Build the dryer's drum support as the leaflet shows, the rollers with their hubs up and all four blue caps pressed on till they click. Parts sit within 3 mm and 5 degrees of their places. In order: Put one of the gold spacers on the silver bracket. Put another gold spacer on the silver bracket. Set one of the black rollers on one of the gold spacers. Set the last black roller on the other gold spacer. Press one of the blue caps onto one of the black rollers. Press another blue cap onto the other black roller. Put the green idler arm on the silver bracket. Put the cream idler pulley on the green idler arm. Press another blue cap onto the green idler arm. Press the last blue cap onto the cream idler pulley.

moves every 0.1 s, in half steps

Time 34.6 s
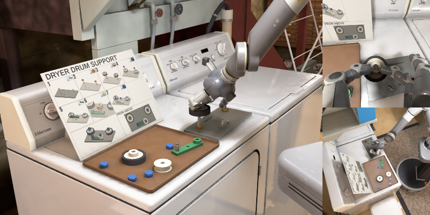C520 R533620576456572554575498566020t500476659i530595676m500520661r470595676e612496495

hold
hold
hold
R500508500499500502500
R502516501500500504500
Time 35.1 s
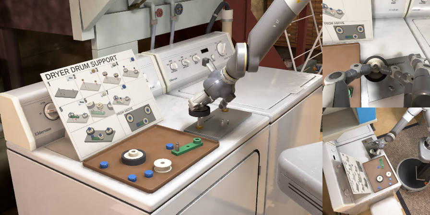C520 R533620576455572553575498566020t500476659i530595676m500520661r470595677e612497496

R503520503500500504500
R502520501
R498520499
R498520499
R502514501
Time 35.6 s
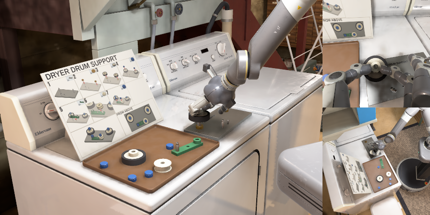C520 R533625576454571553575499566020t500476659i530595676m500519661r470595677e615501502

hold
hold
hold
R500518500
R500532500
R500532500
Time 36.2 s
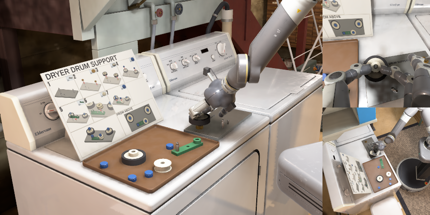C520 R533629576454571553575499566020t500476659i530595676m500519661r470595677e615503505

R500522500
R501512498
hold
hold
hold
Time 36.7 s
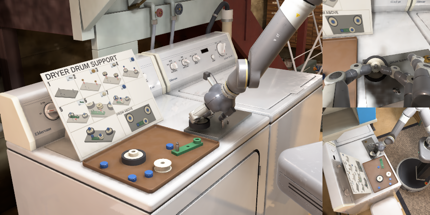C520 R533632576454571554575499566020t500476659i530595676m500519661r470595677e615505507

R500502500t500506497m500491496
Rt500500499m500499500
Rt500498500m500501500
Rt500497500m500503500
Rt500495500m500505500
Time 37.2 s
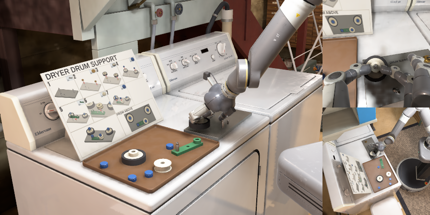C520 R533632576454571554576499566021t500476658i530595676m500520661r470595677e615505507

R498498499i500512494m500506500r500512493
R497484497t500498500i500520489r500517491
R491468490500498500500i500520488m500502499r500523485
R469464470500492500500i500516489r500517488
R447470451500490500500i500512491r500512490
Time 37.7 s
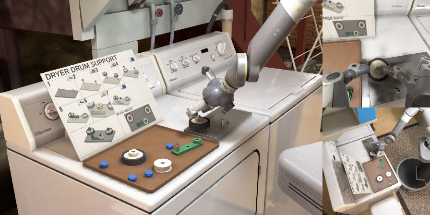C520 R530626573453571552574500567031t500472658i530616664m500526660r470617663e614501502

R432480439501490498500i500508493r500507494
R426488434501488498500r500504496
R427492432500488500500i500501499r500503498
R428494433500490500500
R427496432501490498500t500500499i500503497
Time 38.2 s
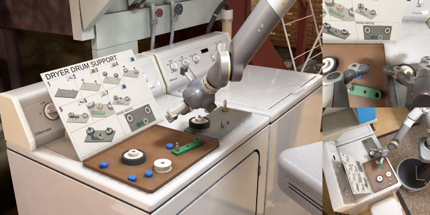C520 R512622557448571548567499574031t500472658i530620661m500526660r470625656e601496494

R425498431501490498500i500504496
R426498434500490500500i500504496
R428500435498488499500i500503497
R432502434498488499500
R432506434500490500500
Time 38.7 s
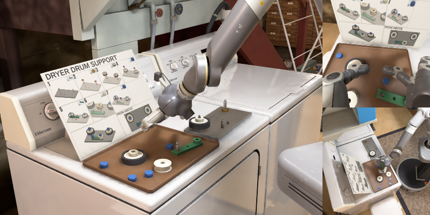C520 R492621538445572542559498580031t500472658i530620661m500526660r470625657e588496489

R436514440501490498500i500503497
R442522447501490498500i500503497
R458532461500490500500i500506494
R477536477500492500500i500507494
R490526492
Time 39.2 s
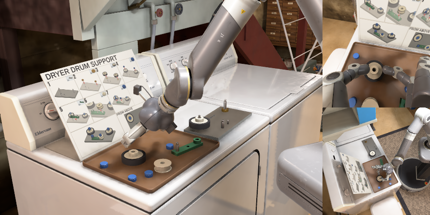C520 R477627524442572537551497586031t500472658i530619662m500526660r470625657e577500490

Ri500504497
Ri500503497
hold
R502502501
hold
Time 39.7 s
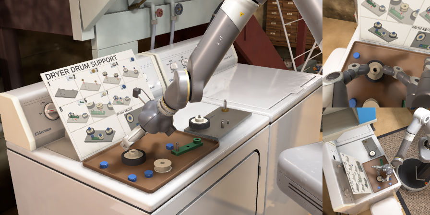C520 R476628524441572537551497586031t500472658i530625657m500526660r470625657e577501491

R501512498
R503530499
R502540501
R500542500
R500530500
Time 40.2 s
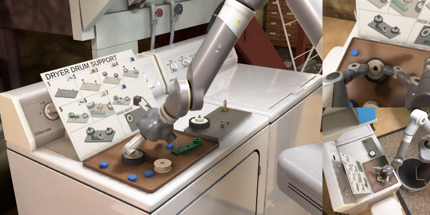C520 R477636524441572537551497586031t500472658i530625657m500526660r470625657e574506497

R500516500
hold
hold
hold
Rt500505500m500495500
hold
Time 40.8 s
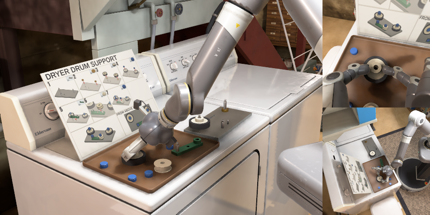C520 R477637524441572537551497586029t500472658i530625657m500525660r470625657e574508498

Rm500495500
Rt500503500m500495500
Rt500498500m500499500
Rt500501499i500497502m500495498r500498501
R500502500i500494505m500496498r500497503
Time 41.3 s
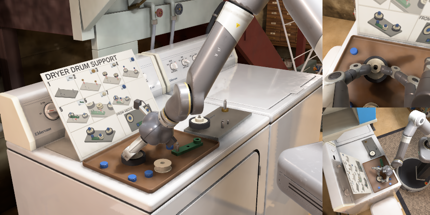C520 R477637524441572537551497586022t500475658i530624657m500520660r470624657e574507498

Rt500503499i500494505m500495498r500496504
R500500500t500504499i500495504m500494498r500493506
R500498500t500504498i500494504r500496504
R502486501t500505498i500494505m500493497r500497502
R502466501500502500500t500506497i500494505m500492496r500498501
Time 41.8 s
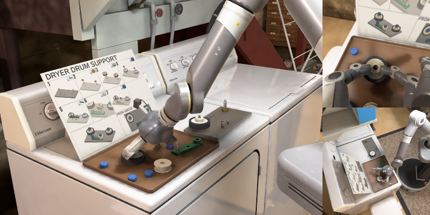C520 R477636524441572537551497586020t500476658i530615664m500519660r470617664e574506497

R512448512500506500500i500492505m500492497r500494504
R529438530500512500500i500492505m500491496r500492505
R548444551500516500500t500507497i500492505m500490495r500492505
R560458564500518500500t500508496i500492505m500489494r500492505
R567474574500518500500t500509496i500492505m500488494r500492505
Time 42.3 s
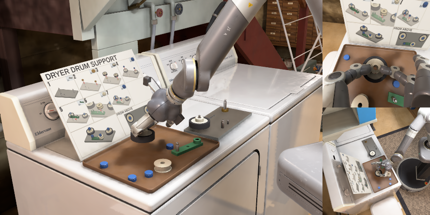C520 R486621534446572544561498579020t500476658i530604672m500519660r470607670e583496486

R570486575500516500500i500495503m500487494r500492505
R571492578500514500500m500486493r500495503
R572496576500514500500t500510495m500485492
R571498578500516500500m500484492
R572498576500516500500t500511494m500483491r500499500
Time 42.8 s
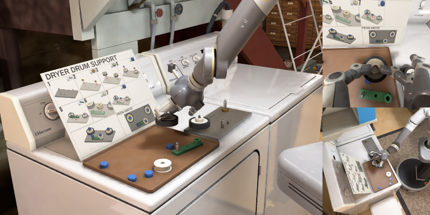C520 R506618555452572551572498570020t500476658i530599675m500519660r470600674e593494487

R572498576501514498500
R570498575501514498500i500499500r500498501
R569496577500514500500r500496501
R571496578500514500500i500498501
R572498576502514501500i500497501r500497501
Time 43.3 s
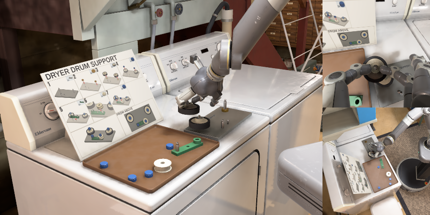C520 R525617577460572556580498560020t500476658i530598675m500519660r470595676e600495491

R570498575502514501500
R570496575500516500500
R570496575500516500500
R568498574500514500500
R570500575500514500500
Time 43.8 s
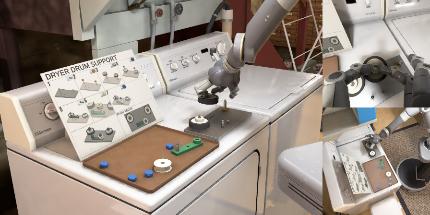C520 R543616595467572561587498549020t500476658i530595676m500519660r470595676e605497496

R569502573502514501500
R564506568503514499500
R554514557501514498500
R539522542500512500500
R524520525500508500500
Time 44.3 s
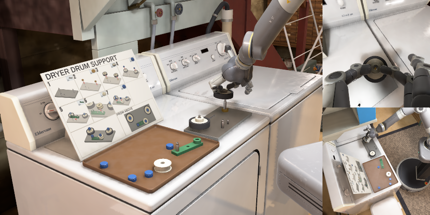C520 R560618614475572565592498538020t500476658i530595676m500519660r470594676e606502503

R511512509
hold
hold
hold
R502504501501500498500
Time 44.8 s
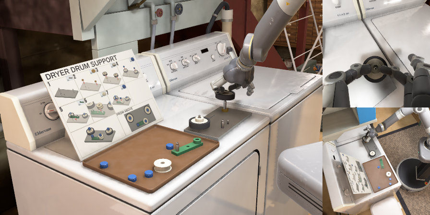C520 R562620616477572565593498536020t500476658i530595676m500519660r470594676e606503505

R501506503500500494500
R498508504500500494500
R497510503500500496500
R502516501
R501518498501500498500
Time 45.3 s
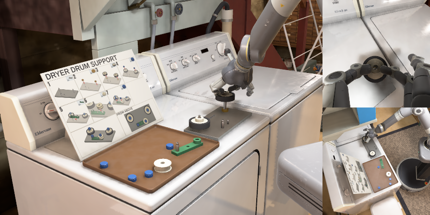C520 R562622617479573565593494536020t500476658i530595676m500519660r470594676e601504505

R503520499
R501518498
R500512500
R500506500
hold
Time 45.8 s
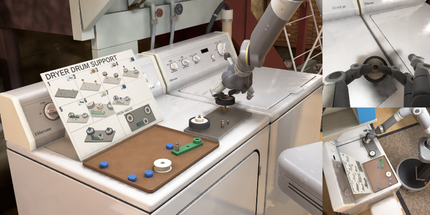C520 R562625617480573566593493536020t500476658i530595676m500519660r470594676e602506507

hold
R501518498
R501532498
R500534500
R500524500
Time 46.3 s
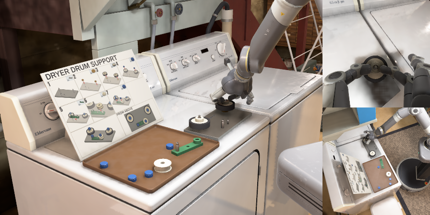C520 R562631617480573565593493536020t500476658i530595676m500519660r470594676e603508510

hold
R502504501
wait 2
Rt500509496m500487494
Rt500503499m500495498
Rt500499500m500501500
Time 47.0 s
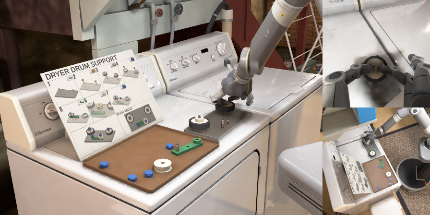C520 R562632617480573566593494536020t500476659i530595676m500519661r470594676e604509511

Rt500497500m500502500
Rt500496500m500504500
R499500497t500496500i500505497m500506500r500506497
R495488491t500498500i500516491r500517491
R486476481i500520488r500520489
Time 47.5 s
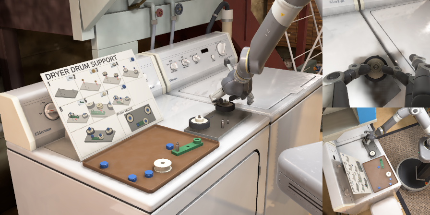C520 R561631616480573565593494536029t500472658i530600673m500524661r470601673e603508510

R468476458498502499500i500517489r500519488
R448486433496504498500i500512492r500514490
R437492419496504498500t500501500i500508494r500509492
R435496416498504499500i500507495r500506495
R437498417498504499500i500505496m500499499e442476441
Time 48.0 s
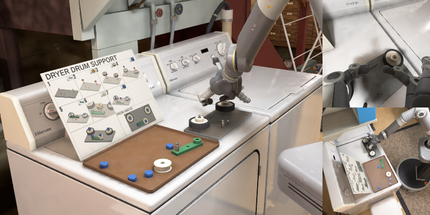C520 R550626601481574565594494534030t500472658i530620661m500525661r470622660e590500497

R437500417496504498500r500505496e443480439
R437500417496504498500r500502498
R437500417498504499500i500501499
R437502417496504498500r500501499
R437502417497504497500r500503497
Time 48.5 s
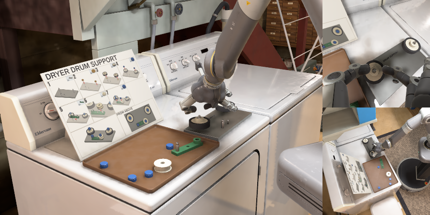C520 R531625576484576563595495530029t500473658i530625657m500525660r470622659e577496482

R435502416
R437502417498504499500
R440506420496504498500
R441510423496504498500
R442518426496504498500
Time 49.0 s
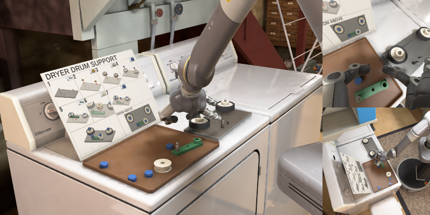C520 R514625554487577562596494527029t500473658i530625657m500525660r470623659e570495472

R450524433
R464534452498502499500
R479538474498502499500
R491526490
hold
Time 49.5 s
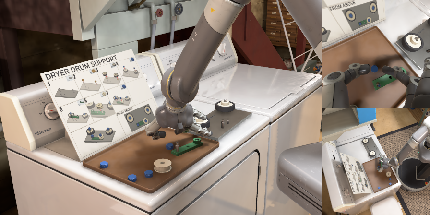C520 R505632542490578561597494524029t500473658i530625657m500525660r470623659e562499471

hold
R500502500
hold
R500504500
R502512501t500501499i500499501m500498500r500502498
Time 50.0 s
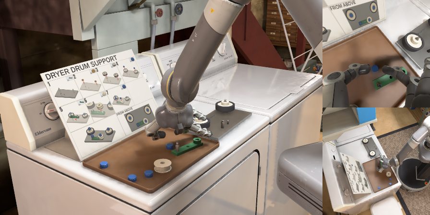C520 R505632542489578561597494525029t500473658i530625657m500525660r470623659e562499471

R502530501t500503498i500496504m500495498r500499500
R500542500t500501499i500499500m500498500r500502498
R498542499t500503499i500497503m500496499r500501499
R501530498t500500501i500502498m500502502r500505496
R502514501m500502501
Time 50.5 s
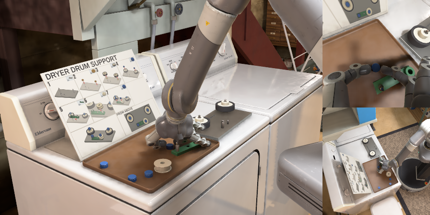C520 R505641542490578561597494525023t500475657i530621661m500521659r470620661e556504473

hold
Rr500504496
hold
Rt500505500m500495500
Ri500502498
Rt500505500m500495500r500503497
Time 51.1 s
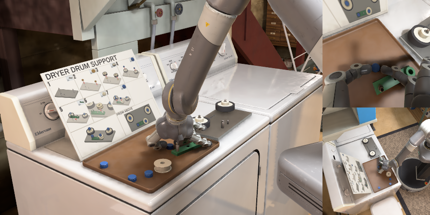C520 R505641542490578561597494525019t500478658i530622659m500520660r470622659e556504473

Rt500504500m500495500
Rt500498500m500499500
Rt500500498i500502498m500495497r500502498
Rt500503497i500498501m500491495r500498502
Rt500506496i500494505m500489494r500494505
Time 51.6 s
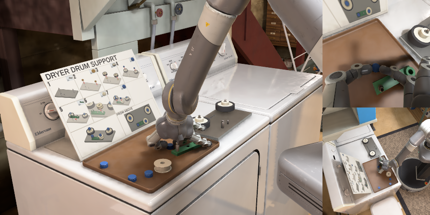C520 R505641542490578561597494525017t500478658i530620661m500518660r470621660e556504473

Ri500493506r500491507
R498502499t500508496i500494504m500489495r500490508
R500492500499500502500i500495504
R503476503499498502500i500495503
R520466519499494502500i500494504r500493505
